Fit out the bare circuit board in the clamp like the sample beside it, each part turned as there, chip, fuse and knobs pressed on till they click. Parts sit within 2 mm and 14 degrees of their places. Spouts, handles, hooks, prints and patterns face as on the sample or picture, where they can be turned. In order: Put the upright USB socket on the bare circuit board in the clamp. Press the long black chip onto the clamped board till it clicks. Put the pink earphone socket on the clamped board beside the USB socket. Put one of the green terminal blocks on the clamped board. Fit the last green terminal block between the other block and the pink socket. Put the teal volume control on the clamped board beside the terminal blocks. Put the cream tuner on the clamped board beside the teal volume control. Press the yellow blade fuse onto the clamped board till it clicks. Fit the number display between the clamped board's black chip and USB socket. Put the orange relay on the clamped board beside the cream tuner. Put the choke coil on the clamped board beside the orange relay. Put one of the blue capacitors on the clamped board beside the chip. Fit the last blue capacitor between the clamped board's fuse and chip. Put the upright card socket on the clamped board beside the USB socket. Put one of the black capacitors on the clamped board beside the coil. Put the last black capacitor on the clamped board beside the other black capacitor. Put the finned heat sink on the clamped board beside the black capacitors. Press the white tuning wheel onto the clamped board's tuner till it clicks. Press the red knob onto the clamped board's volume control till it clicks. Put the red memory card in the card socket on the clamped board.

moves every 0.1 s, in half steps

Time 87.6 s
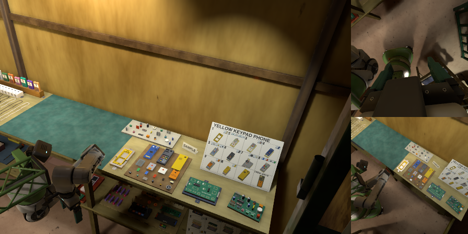C535 R406766438500600500575500434094e413748510

hold
R500498500
R500492500e500494500
R500486500e500486500
R500480500e500478500
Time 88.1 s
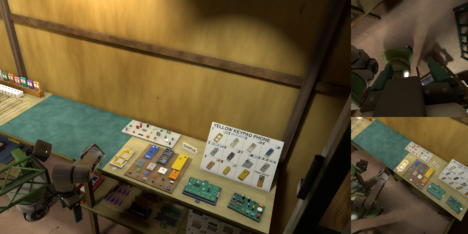C535 R406764438500600500575500434094e413746510

R500474500e500472500
R500466500e500466500
R498460500e500460500
R498454500e500456498
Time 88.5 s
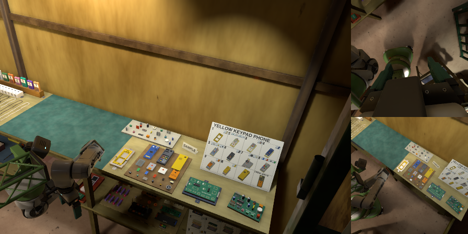C535 R406757438500600500575500434094e412739510

R500448500e498452498
R500446498e498452498
R500450498e498454498
R500456500e500458500
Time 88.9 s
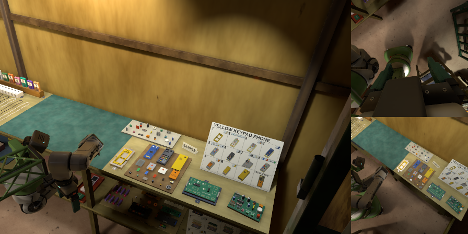C535 R406747438500600500575500434094e412729510

R500460500e500458500
R500458500e500458500
R500458500e500458500
R500458500e500458500
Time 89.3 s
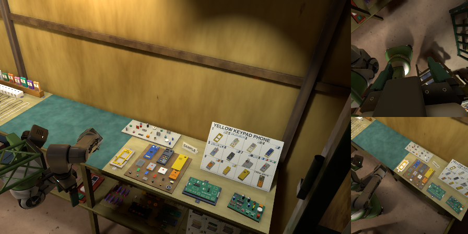C535 R406738438500600500575500434094e412720510

R500458500e500458500
R500458500e500460500
R500460500e500460500
R500460500e500460500
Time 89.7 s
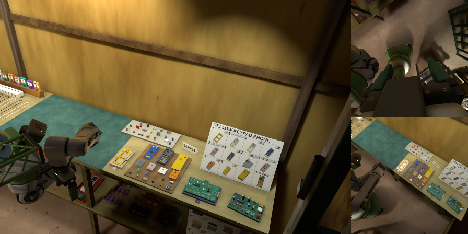C535 R406730438500600500575500434094e412712510

R500460500e500460500
R500460500e500460500
R498460500e500460500
R498458500e500460500
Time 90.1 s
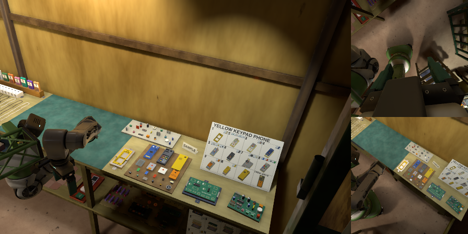C535 R406721438500600500575500434094e412703510

R500458500e500460500
R500458498e500458500
R500460498e500458500
R500460500e500460500
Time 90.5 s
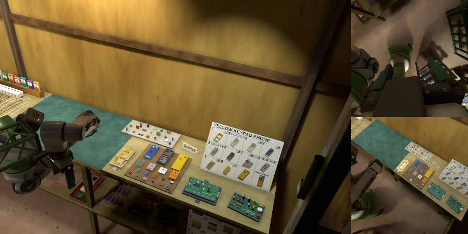C535 R406712438500600500575500434094e412695510

R500462500e502462500
R500458500e500460500
R500458500e500458500
R500458500e500458500
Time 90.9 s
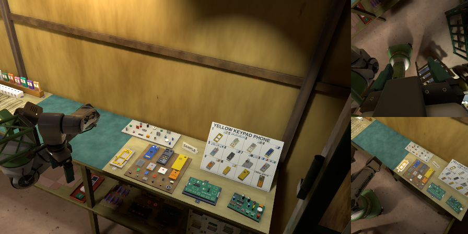C535 R406704438500600500575500434094e412686510

R500458500e500458500
R498458500e500458500
R498456500e500458500
R500460500e500458500
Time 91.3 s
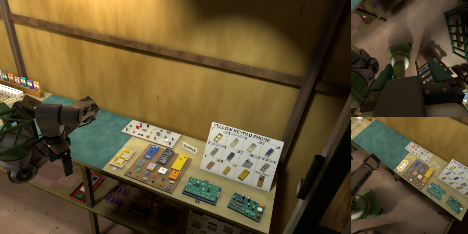C535 R406695438500600500575500434094e412677510

R500460500e500458500
R500456500e500458500
R500456500e500458500
R500458500e500458500
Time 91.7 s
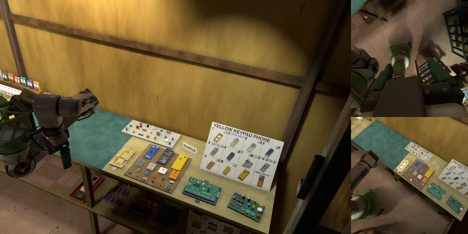C535 R406687438500600500575500434094e412669510

R500460500e500458500
R500458500e500458500
R500456500e500458500
R500458500e500458500
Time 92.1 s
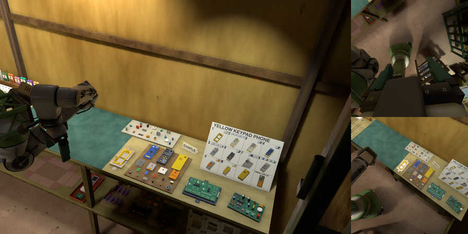C535 R406677438500600500575500434094e412660510

R498458498e500458500
R500460498e502460500
R500464500e502462502
R500472500e504468504
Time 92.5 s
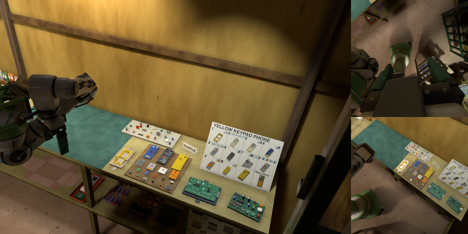C535 R406669438500600500575500434094e412651510

R498480500e502476502
R500486500e500484500
R500492500
hold
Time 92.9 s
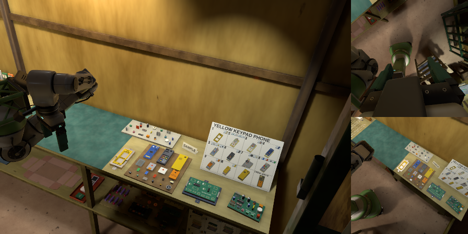C535 R406666438500600500575500434094e413648510

hold
hold
R500496500
R500486500e500488500
R500472500e500472500
